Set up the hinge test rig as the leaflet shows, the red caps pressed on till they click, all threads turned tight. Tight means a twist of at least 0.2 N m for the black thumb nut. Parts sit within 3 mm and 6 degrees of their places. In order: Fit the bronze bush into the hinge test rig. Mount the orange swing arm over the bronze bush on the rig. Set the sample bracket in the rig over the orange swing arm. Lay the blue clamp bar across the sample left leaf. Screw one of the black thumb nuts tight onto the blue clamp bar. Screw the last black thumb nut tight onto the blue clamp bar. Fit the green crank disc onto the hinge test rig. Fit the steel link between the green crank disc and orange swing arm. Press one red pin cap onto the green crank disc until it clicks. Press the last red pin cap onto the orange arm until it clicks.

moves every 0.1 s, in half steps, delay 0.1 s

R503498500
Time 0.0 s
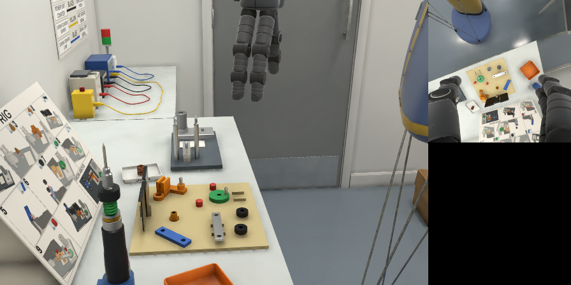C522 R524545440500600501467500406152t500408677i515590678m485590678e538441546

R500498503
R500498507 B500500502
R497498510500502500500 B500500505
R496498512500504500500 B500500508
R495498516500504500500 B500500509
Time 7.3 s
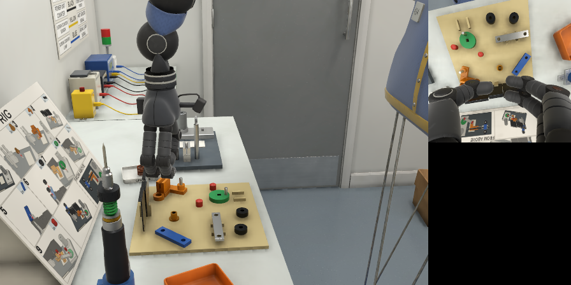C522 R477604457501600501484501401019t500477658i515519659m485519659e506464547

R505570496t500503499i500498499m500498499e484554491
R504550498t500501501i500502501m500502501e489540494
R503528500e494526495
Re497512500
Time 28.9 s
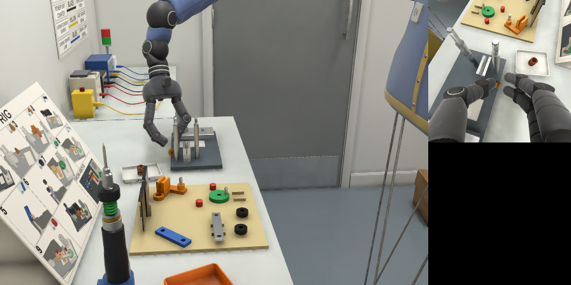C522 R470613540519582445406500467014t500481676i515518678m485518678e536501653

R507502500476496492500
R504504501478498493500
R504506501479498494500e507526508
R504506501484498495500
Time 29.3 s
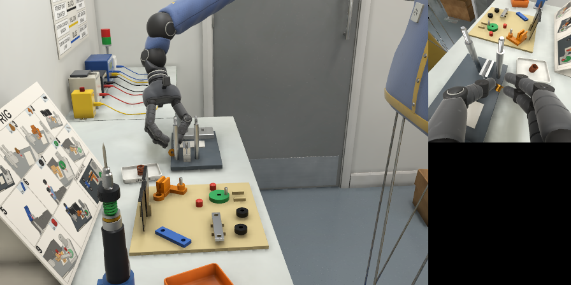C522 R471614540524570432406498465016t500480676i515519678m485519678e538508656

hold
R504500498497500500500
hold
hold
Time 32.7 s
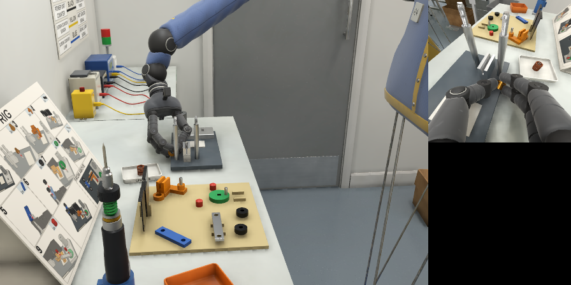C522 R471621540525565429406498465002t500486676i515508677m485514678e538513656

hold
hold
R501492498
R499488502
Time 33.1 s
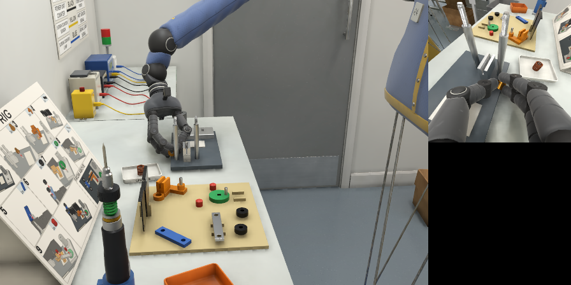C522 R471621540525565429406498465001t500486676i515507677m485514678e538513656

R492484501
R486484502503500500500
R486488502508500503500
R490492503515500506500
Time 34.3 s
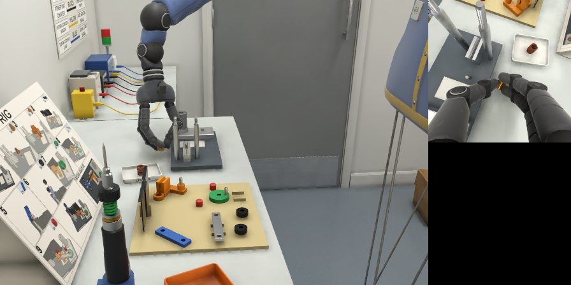C522 R462619545510594467407497464001t500486676i515507677m485514678e527492641

R485502506542502517500i500498499m500491497
R486500505542502517500
R485500504541500515500
R486502505539500514500
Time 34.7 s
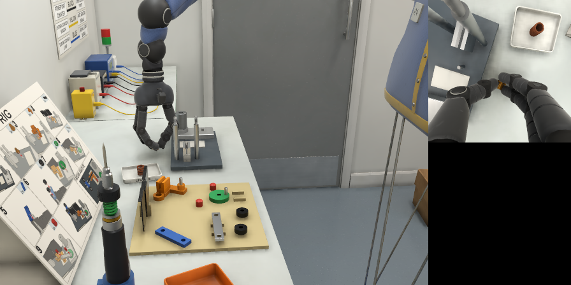C522 R458619547498600496407496464001t500486676i515506676m485513678e518483625

R488504506535500513500e462480417
R489504504530500513500
R492504504527500510500
R496504502521500508500
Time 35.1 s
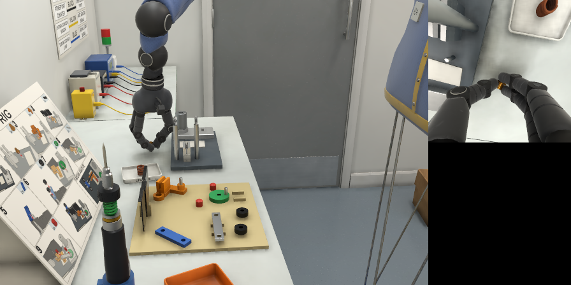C522 R455620550488597520407497463001t500486676i515506676m485513678e511479610

R498500499514500505500
R501498498
hold
hold
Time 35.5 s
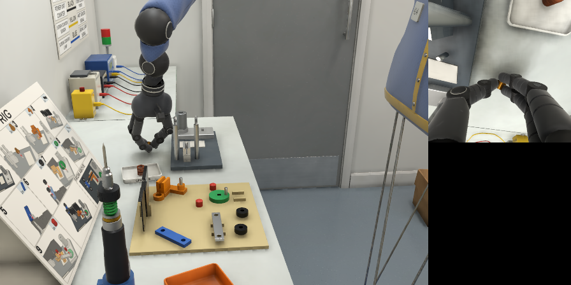C522 R454621550486595528407497463001t500486676i515506676m485513678e510479605

R502498497
R502502497
R501508498
R501508498
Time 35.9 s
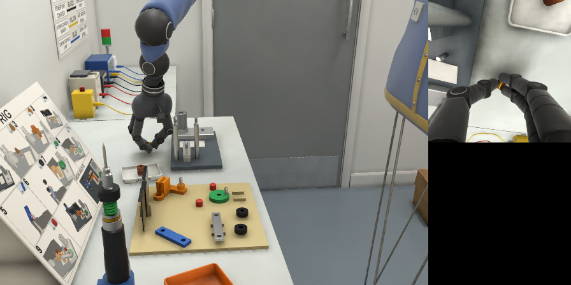C522 R454622550486595528407497463001t500486676i515506676m485513678e509480605

R501504498
R502502497
R504502498
R503496500t500504499
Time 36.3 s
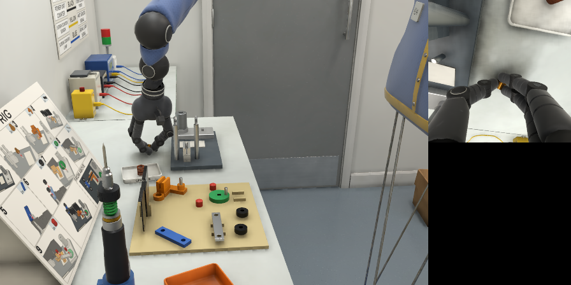C522 R454623550486595528407497463001t500486676i515506676m485513678e509481605

hold
hold
hold
hold
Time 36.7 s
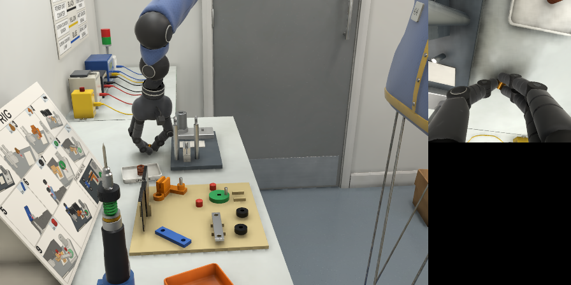C522 R454623550486595528407497463001t500485676i515506676m485513678e509481605

hold
Rt500504499m500494498
Rt500501500i500499500m500499500
Rt500499500i500501500m500501500
Rt500497500i500503500m500502500
Rt500496499i500505500m500503499
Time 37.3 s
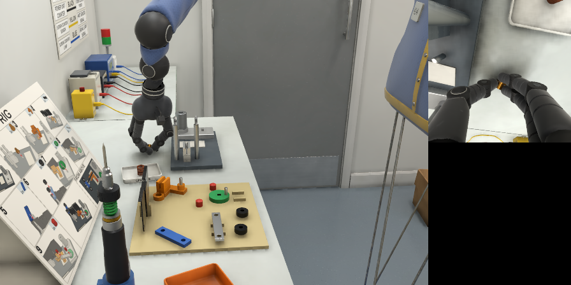C522 R454623550486595528407497463003t500484677i515506676m485514679e509481605

Rt500494500i500508501m500505500
Rt500487500i500518501m500513499
Rt500484501i500522502m500517500
Rt500488500i500522501
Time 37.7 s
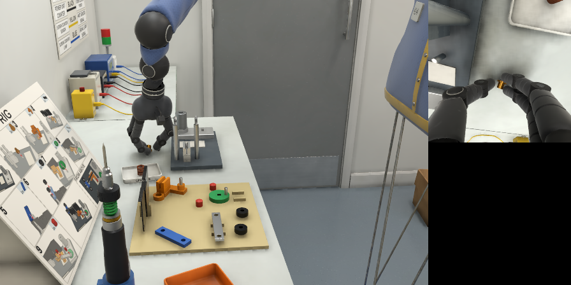C522 R454623550486595528407497463023t500475677i515518677m485522678e509481605

Ri500518501
Rt500498500i500514500
Ri500509500
hold
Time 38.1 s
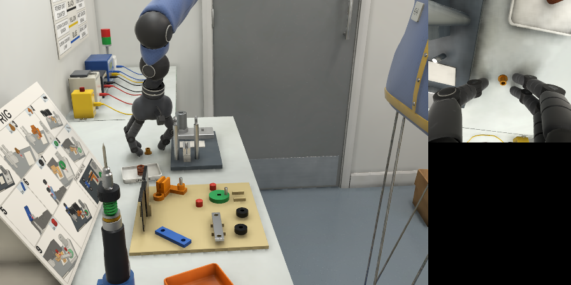C522 R454623550486595528407497463046t500466677i515536678m485533678e509481605

Ri500502501
R502496497i500500501
Ri500498501
R501496496i500497501
R500498493i500496500
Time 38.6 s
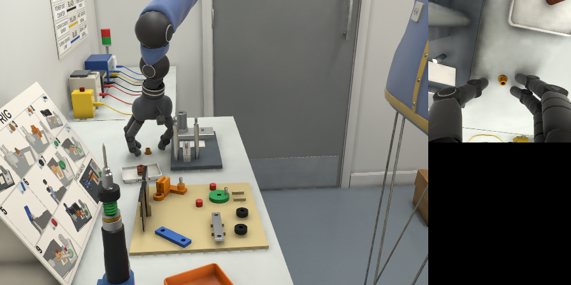C522 R454623550486595528407497463049t500465677i515540678m485533678e509481605

R500498493i500495500
R502498491i500495500
R502498491
R500498493i500496500
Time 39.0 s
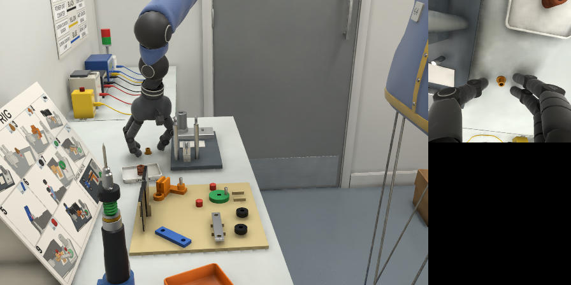C522 R453622549485595528407497463046t500465677i515535678m485533678e509481604

R502498494
hold
hold
R501498498
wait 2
R501486498
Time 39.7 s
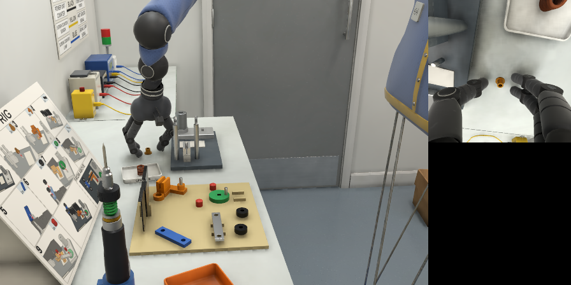C522 R453622548485595528407497463045t500465677i515532678m485533678e509481603

R501476498i500500499
R500476503494502498500i500501500
R498484506488504493500
R494488511482506491500
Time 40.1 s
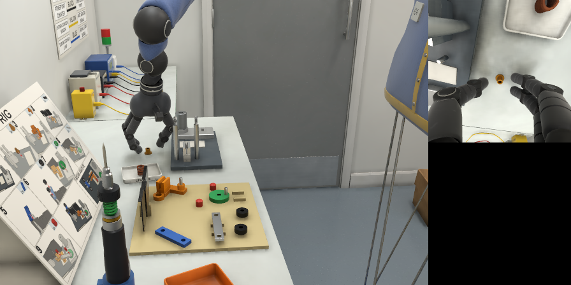C522 R453619548486596526407497463045t500465677i515532678m485533678e510479606

R493488512478506489500i500501500
R493486512477506490500e523512557
R496484512477506490500e522510551
R496486509480504490500
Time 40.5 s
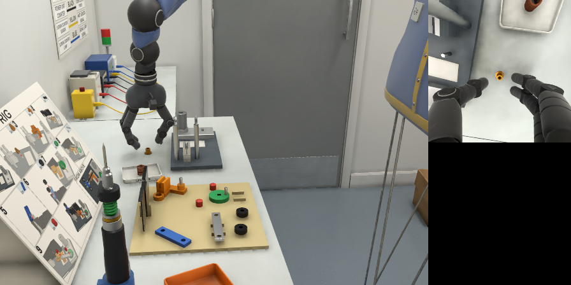C522 R452617551494599512405498468045t500465677i515533678m485533678e514481617

R496490509483504492500
R498494503
hold
R502496497500500500500
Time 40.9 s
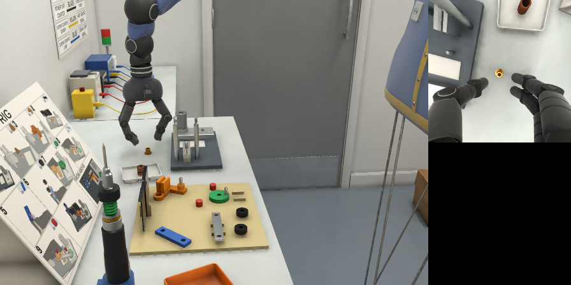C522 R451616552500600500404500470045t500465677i515533678m485533678e518482624

hold
hold
hold
Rt500497501i500503501m500503501
Rt500483505i500516504m500516504
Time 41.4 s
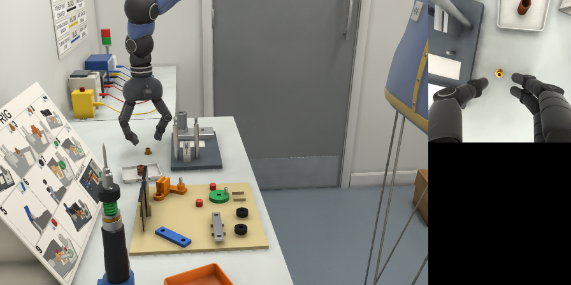C522 R451616552500600500404500471045t500465677i515533678m485533678e518482625

Rt500468505i500537504m500534504
Rt500454501i500543501m500548500
Rt500458495i500540496m500537497
Rt500474495i500525495m500526495
